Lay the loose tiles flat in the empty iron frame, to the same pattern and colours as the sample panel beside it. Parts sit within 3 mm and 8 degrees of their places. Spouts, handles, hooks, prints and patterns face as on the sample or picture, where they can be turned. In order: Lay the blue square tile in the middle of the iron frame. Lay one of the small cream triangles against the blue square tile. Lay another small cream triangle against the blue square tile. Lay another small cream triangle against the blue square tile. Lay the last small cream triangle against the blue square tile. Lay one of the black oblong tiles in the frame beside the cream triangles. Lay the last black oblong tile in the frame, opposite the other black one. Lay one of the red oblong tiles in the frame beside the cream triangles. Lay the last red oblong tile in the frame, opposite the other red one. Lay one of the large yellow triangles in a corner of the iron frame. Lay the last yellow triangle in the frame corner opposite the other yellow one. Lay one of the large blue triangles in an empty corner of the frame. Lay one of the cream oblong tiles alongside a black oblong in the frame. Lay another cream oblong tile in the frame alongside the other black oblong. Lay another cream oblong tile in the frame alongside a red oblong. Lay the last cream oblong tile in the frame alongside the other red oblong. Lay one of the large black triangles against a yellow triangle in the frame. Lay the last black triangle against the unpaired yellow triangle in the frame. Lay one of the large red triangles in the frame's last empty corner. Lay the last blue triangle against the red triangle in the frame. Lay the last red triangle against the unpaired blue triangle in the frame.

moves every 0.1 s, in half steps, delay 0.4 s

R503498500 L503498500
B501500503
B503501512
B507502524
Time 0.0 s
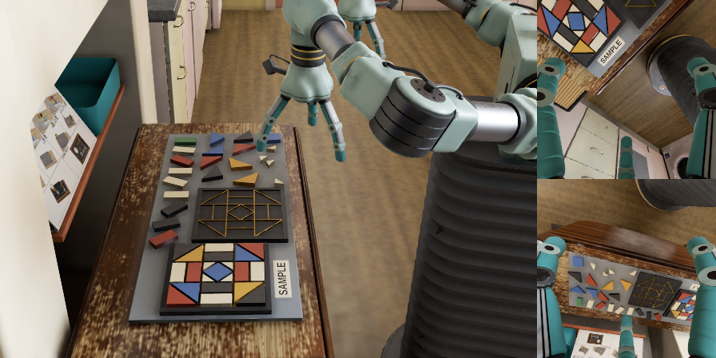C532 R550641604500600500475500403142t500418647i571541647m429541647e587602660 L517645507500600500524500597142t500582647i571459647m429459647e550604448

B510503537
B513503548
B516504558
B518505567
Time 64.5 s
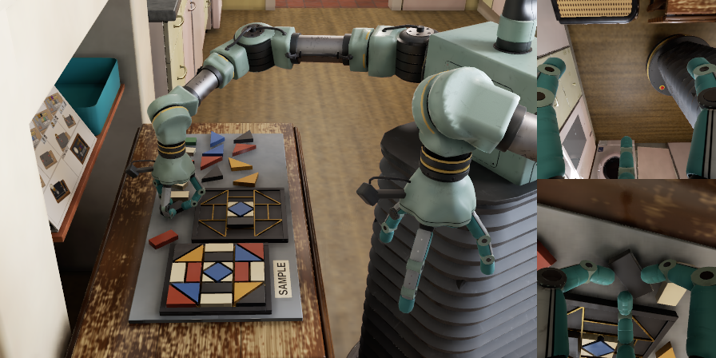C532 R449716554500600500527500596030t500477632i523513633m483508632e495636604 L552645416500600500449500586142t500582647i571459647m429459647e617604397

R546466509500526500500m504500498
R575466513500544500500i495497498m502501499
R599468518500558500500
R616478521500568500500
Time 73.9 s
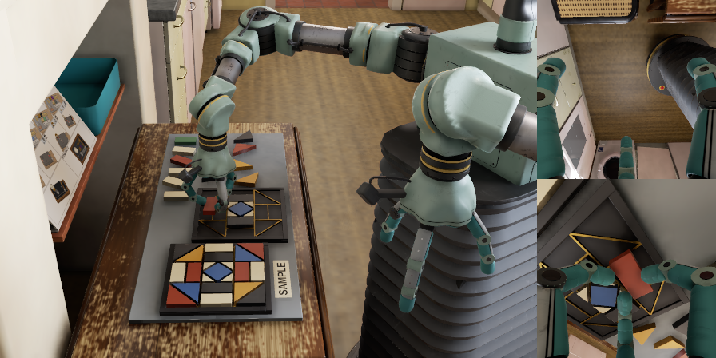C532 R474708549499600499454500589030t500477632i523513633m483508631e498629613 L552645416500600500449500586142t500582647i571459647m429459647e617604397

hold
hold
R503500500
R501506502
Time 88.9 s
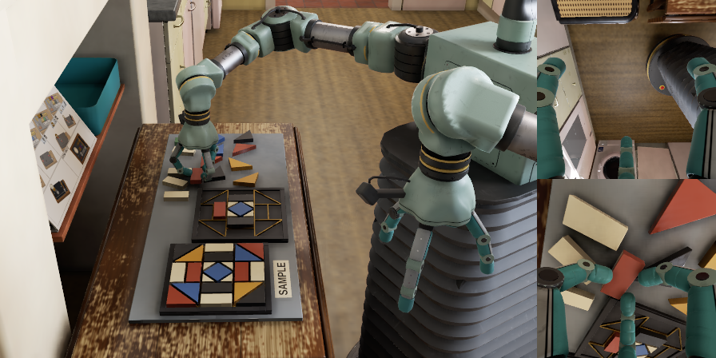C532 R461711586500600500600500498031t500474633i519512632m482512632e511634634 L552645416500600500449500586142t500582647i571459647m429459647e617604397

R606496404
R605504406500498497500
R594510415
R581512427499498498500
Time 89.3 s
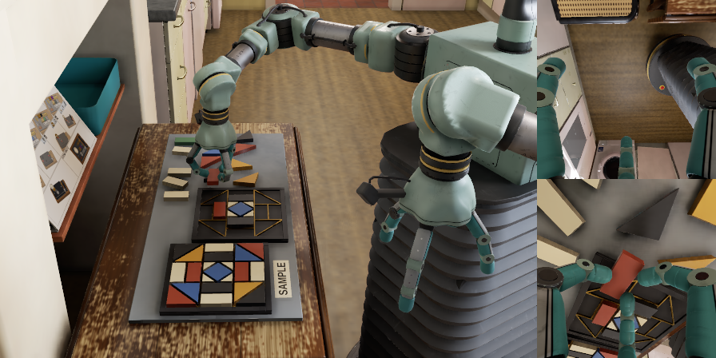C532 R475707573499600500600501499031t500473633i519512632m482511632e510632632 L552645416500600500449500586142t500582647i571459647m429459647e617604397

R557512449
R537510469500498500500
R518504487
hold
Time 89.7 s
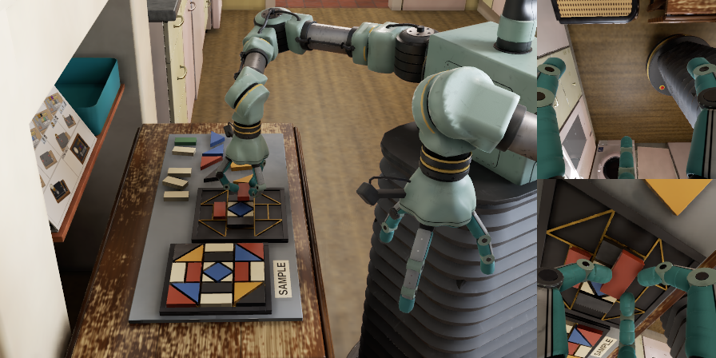C532 R493708557500600501600500500031t500473633i519512632m482511632e504635624 L552645416500600500449500586142t500582647i571459647m429459647e617604397

hold
hold
R500502500
R500508500
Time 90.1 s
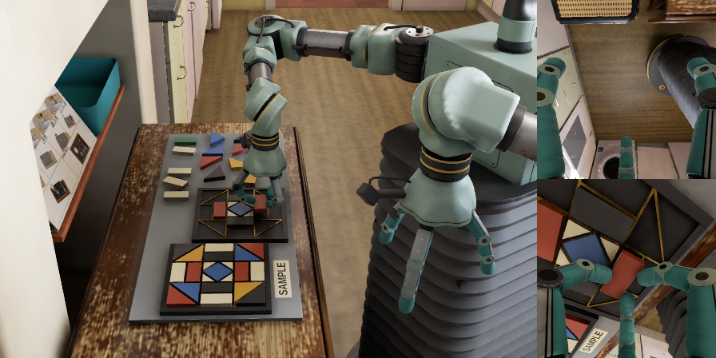C532 R499710551500600501600500501031t500473633i519512632m482511632e502637620 L552645416500600500449500586142t500582647i571459647m429459647e617604397

R502512499
R502514499
R502512499
R501510502
hold
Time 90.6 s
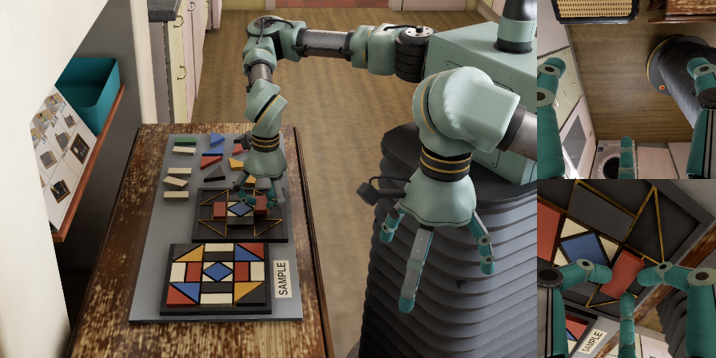C532 R499711551500600501600500501031t500473633i519512632m482511632e502637620 L552645416500600500449500586142t500582647i571459647m429459647e617604397

hold
hold
Ri501497500m500497500
Rt500501499i500499500m500499500
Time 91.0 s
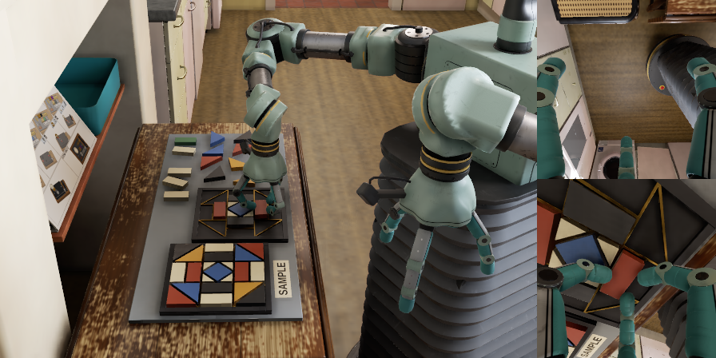C532 R499713551500600501600500501031t500473633i519512632m482511632e502638620 L552645416500600500449500586142t500582647i571459647m429459647e617604397

Rt500499500i501500500m499500500
Rt500497500i502501500m498501500
Rt500497500i503502500m497502500
hold
hold
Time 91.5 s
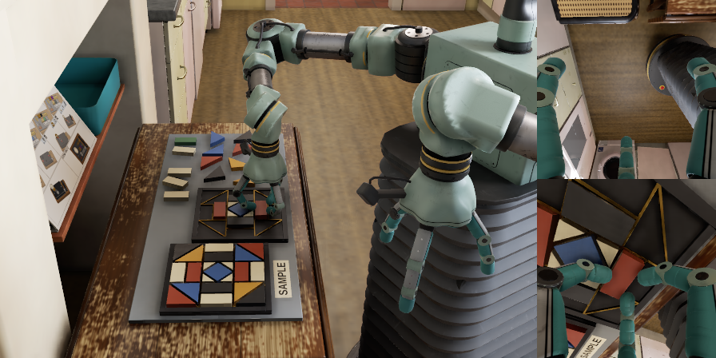C532 R499713551500600501600500501031t500473633i519512632m482511632e502638620 L552645416500600500449500586142t500582647i571459647m429459647e617604397

hold
hold
hold
hold
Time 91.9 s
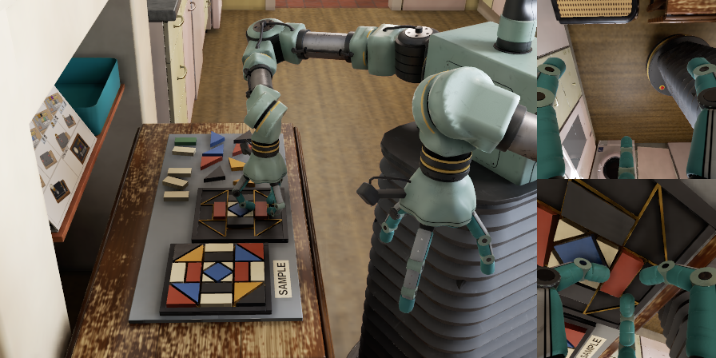C532 R499713551500600501600500501037t500470633i522513632m480513632e502638620 L552645416500600500449500586142t500582647i571459647m429459647e617604397

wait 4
R501490502500498500500
R501482504500496500500
R497476517498484501500t500501500m498501500
R494476533500470500500t500502500i501500500
R488482555500450500500
R485490572500434500500t500502500m498500501
R480496586500424500500i501500501
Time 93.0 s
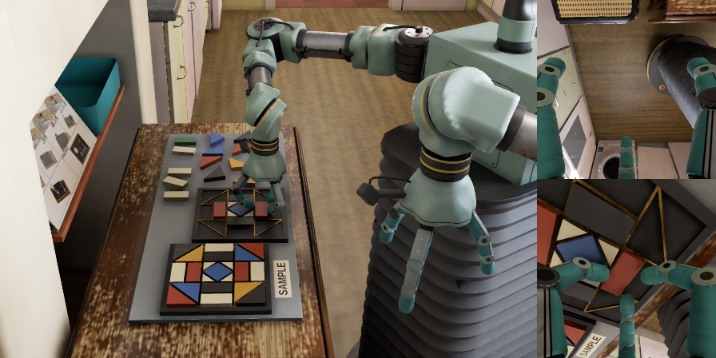C532 R499711552500600500600500504038t500470633i522513632m479513632e502637621 L552645416500600500449500586142t500582647i571459647m429459647e617604397

R479498591500418500500
R479502594500416500500
R479504591500414500500
R482508582500422500500
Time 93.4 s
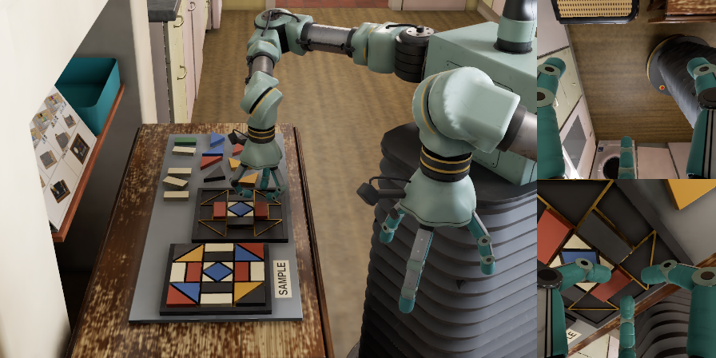C532 R496709564500600500592500539038t500473633i523513632m477514633e509634631 L552645416500600500449500586142t500582647i571459647m429459647e617604397

R486510569500434500500
R490512549501454502500
R495510531501470502500
R498504514
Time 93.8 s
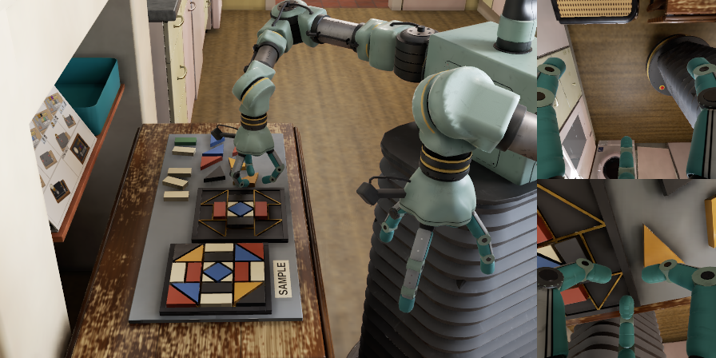C532 R492710580500600500561500579038t500473633i524514633m477514633e519633642 L552645416500600500449500586142t500582647i571459647m429459647e617604397

R501500504500494500500
R503498500
hold
hold
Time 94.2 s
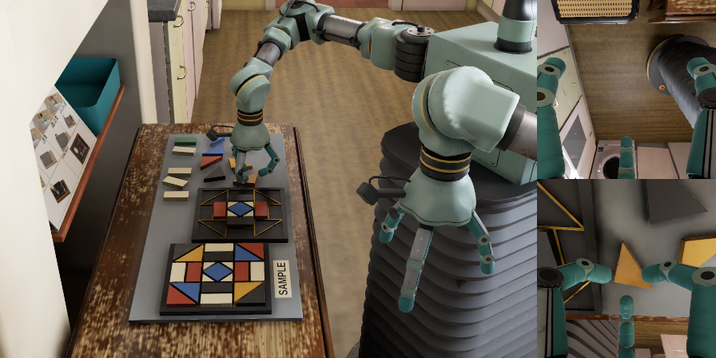C532 R490712587500600500542500591038t500473633i524514633m477514633e523633646 L552645416500600500449500586142t500582647i571459647m429459647e617604397

R502504499
R502512499
R502516499
R502514499
R502508499
hold
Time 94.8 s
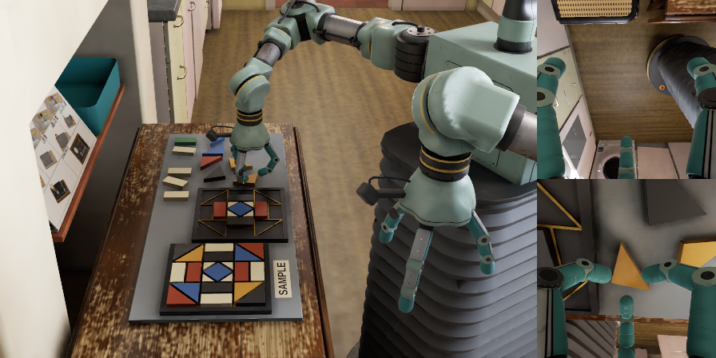C532 R490713587500600500541500591038t500473633i524514633m477514633e523633646 L552645416500600500449500586142t500582647i571459647m429459647e617604397

R503500500
hold
hold
Rt500505500i495497500m505497500
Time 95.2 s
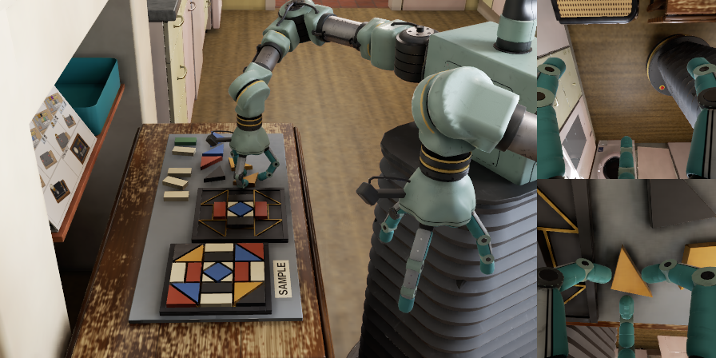C532 R490716586500600500541500591038t500473633i524514633m477514633e522633645 L552645416500600500449500586142t500582647i571459647m429459647e617604397

hold
Rt500505500i495497500
Rt500503500i495497500m505497500
Rt500499499i499499499m501499499
Rt500501498i496498497m504497497
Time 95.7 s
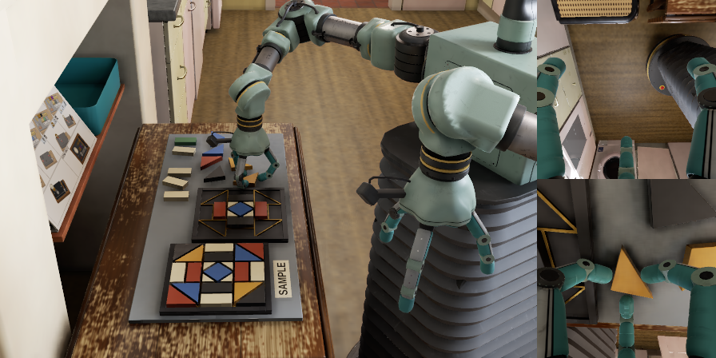C532 R490716587500600500541500591034t500475633i522512633m478513633e522633645 L552645416500600500449500586142t500582647i571459647m429459647e617604397

Rt500502497i495497496m505497496
hold
Rt500502499i498499499m503499498
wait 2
R502492499
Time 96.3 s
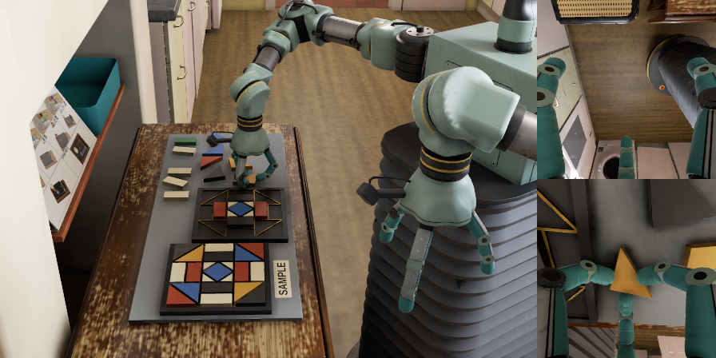C532 R490716587500600500541500591029t500476632i519510632m481510633e522633645 L552645416500600500449500586142t500582647i571459647m429459647e617604397

R502486499
R500478497
R497472492500498500500
R485466479500494500500
R471466459500490500500e461488466
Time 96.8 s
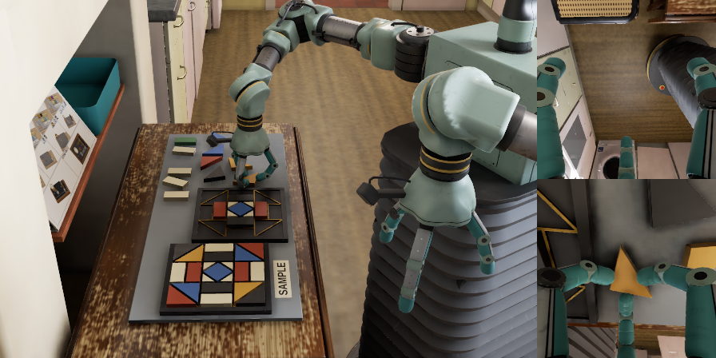C532 R490715586500600500541500591029t500477632i519511632m481510632e522633645 L552645416500600500449500586142t500582647i571459647m429459647e617604397

R452468433500486500500e437486439
R438472414500482500500e423486420
R434486407500482500500e422490411
R441500417500482500500
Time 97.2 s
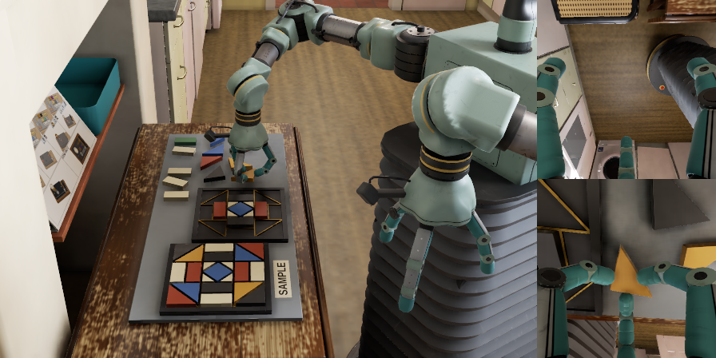C532 R488711583500600500539500592028t500477632i519511632m481511632e520632643 L552645416500600500449500586142t500582647i571459647m429459647e617604397

R460508440500486503500
R476508463
R491504484
R497500495500500500500
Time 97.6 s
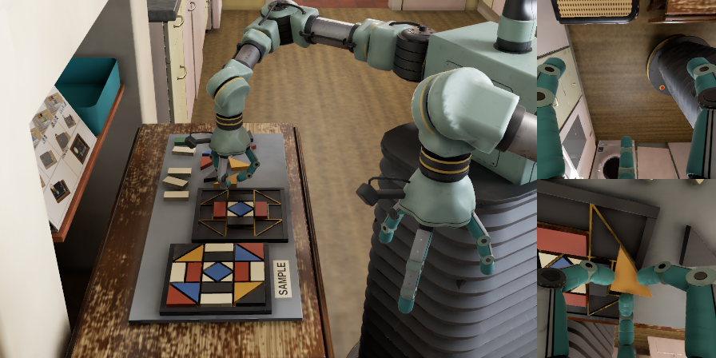C532 R477708568500600500528500596028t500477632i519511632m481511632e507630629 L552645416500600500449500586142t500582647i571459647m429459647e617605397

hold
hold
R503498500
hold
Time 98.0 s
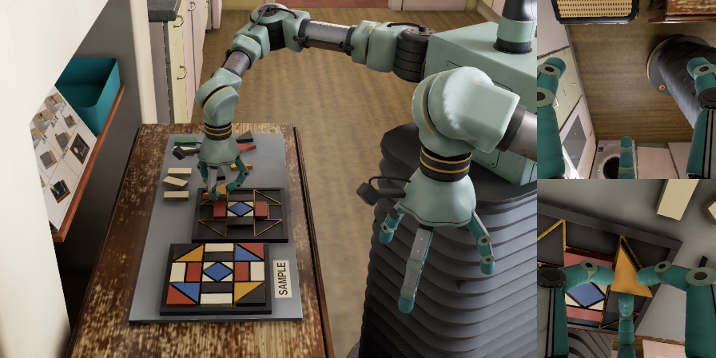C532 R473710563499600500525500597028t500477632i519511632m481511632e504631624 L552645416500600500449500586142t500582647i571459647m429459647e617604397

R501502502i498498499m503498498
R501506502
R501512502
R501512502
R501512502
R503508500
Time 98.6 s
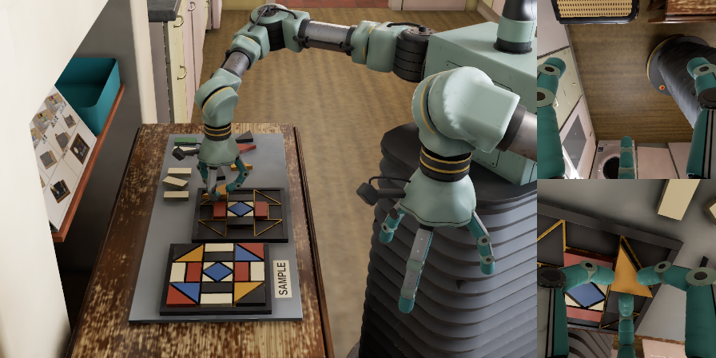C532 R473710563500600500525500597028t500477632i519510632m481510632e504631624 L552645416500600500449500586142t500582647i571459647m429459647e617604397

R503504500
R503500500
hold
hold
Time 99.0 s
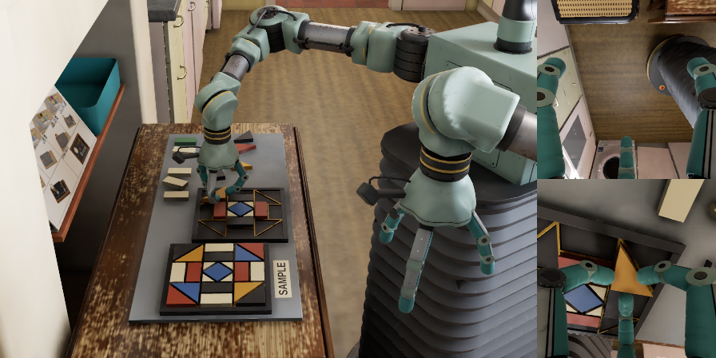C532 R473713564500600500525500597028t500477632i519510633m482510632e504632624 L552645416500600500449500586142t500582647i571459647m429459647e617604397

Rt500501500i499499499m501500500
Rt500500501i499500500m501500500
Rt500498500i501501500m499501500
Rt500497500i502501500m498501500
hold
Rt500499500i502501500m497501500
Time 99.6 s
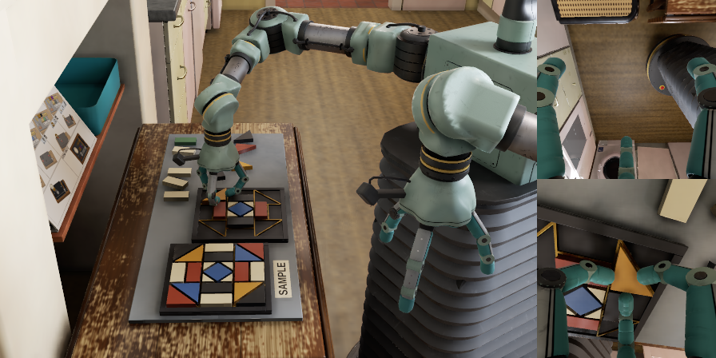C532 R473713564500600500525500597028t500477633i519510633m482510632e504632623 L552645416500600500449500586142t500582647i571459647m429459647e617604397

Rm498501500
Ri501501500
hold
hold
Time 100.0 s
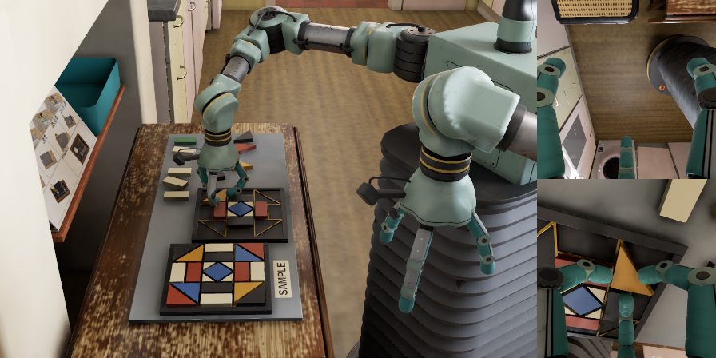C532 R473713564500600500525500597033t500474632i521511633m479511632e504632624 L552645416500600500449500586142t500582647i571459647m429459647e617604397

R503492500
R502484503
R504478517500492500500
R510476537500482500500m500501500
R516480567500468500500
R522486600500454500500
R527496623500442500500
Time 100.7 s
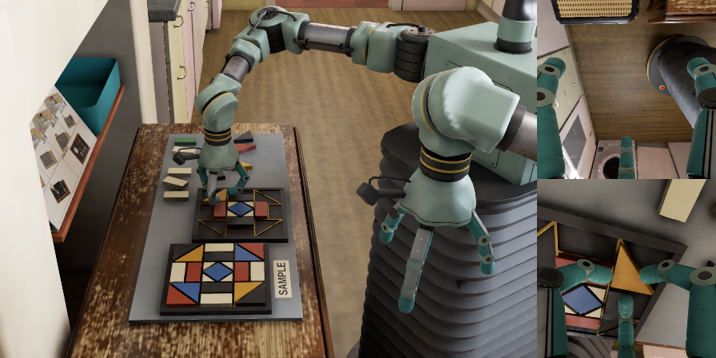C532 R473712564500600500525500597035t500474632i522512633m478512632e504632624 L552645416500600500449500586142t500582647i571459647m429459647e617604397

R532502637500436500500
R531506633500436500500
R527510621500442500500
R521510591500454500500
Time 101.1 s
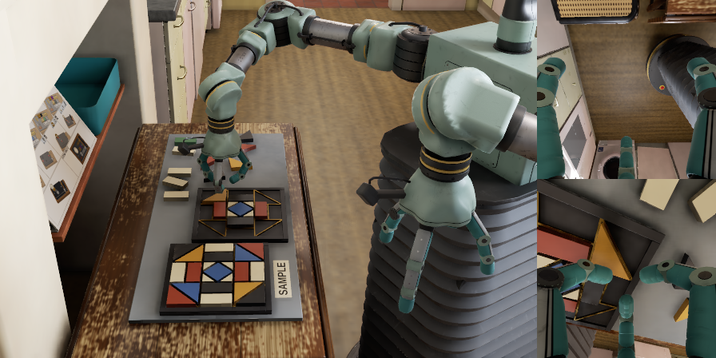C532 R476709577500600500504500600035t500474633i522512633m478512632e513630637 L552645416500600500449500586142t500582647i571459647m429459647e617604397

R514512561500470500500
R508508531500482500500
hold
hold
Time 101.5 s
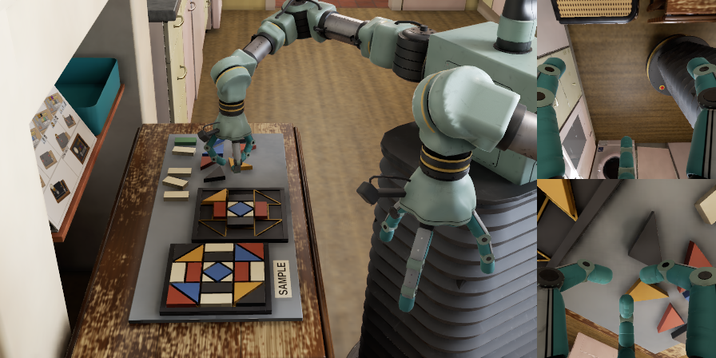C532 R480711600500600499467501594035t500474632i522512633m478512632e528632650 L552645416500600500449500586142t500582647i571459647m429459647e617604397

hold
R504504499
R504510499
R503514500
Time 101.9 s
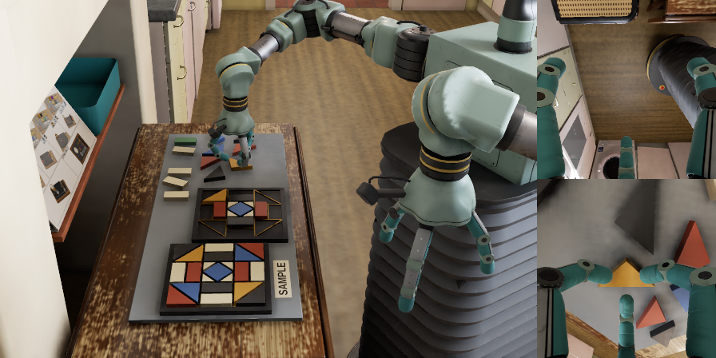C532 R481713606500600499457501590035t500474632i522512633m478513632e531632652 L552645416500600500449500586142t500582647i571459647m429459647e617604397

R500512500
R502508499
hold
hold
R503498500
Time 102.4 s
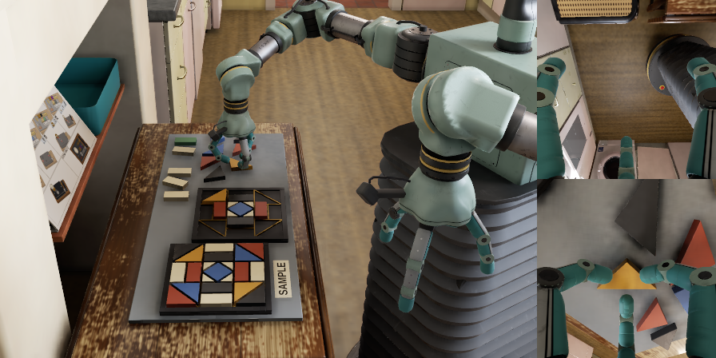C532 R482715606500600499457501590035t500474632i522512633m478513632e530632652 L552645416500600500449500586142t500582647i571459647m429459647e617604397

hold
hold
hold
R502496499t500505500i496498500m503498500
Ri495498500m504498500
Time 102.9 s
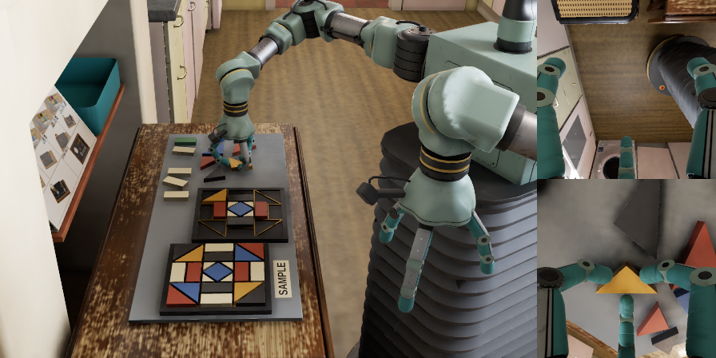C532 R482716606500600499457501590035t500474632i522512633m478513632e530632651 L552645416500600500449500586142t500582647i571459647m429459647e617604397

Rt500505500i495498500
Rt500499500i498499500m501499500
Rt500501499i497498498m503498499
Rt500502498i495497496m505497497
hold
